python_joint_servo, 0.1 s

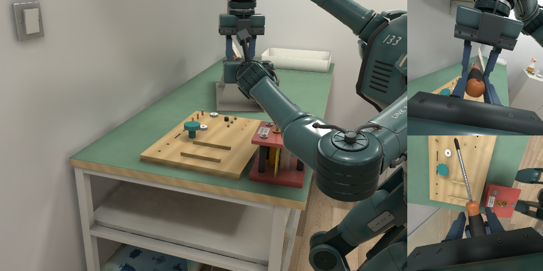R joints 122 15 -103 82 -59 91 138, 459 -32 1091, -1 0 -100, -97 -26 1, 44. L joints 68 51 -69 117 -55 18 -45, 451 2 1092, 25 -97 -5, -97 -25 0, 32. Torso joints 355. Base. Camera 351 989 1310, 18 -90 -39, -98 -20 1
right.servo_j([2.127, 0.267, -1.806, 1.435, -1.026, 1.584, 2.416])
right.gripper.move(0.044)
left.servo_j([1.190, 0.891, -1.206, 2.048, -0.953, 0.309, -0.791])
left.gripper.move(0.032)
torso.move(0.355)
base.move(0.000, 0.000, 0.000)

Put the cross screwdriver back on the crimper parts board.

right.gripper.move(0.016)
left.servo_j([1.188, 0.891, -1.204, 2.048, -0.952, 0.308, -0.793])
left.gripper.move(0.000)
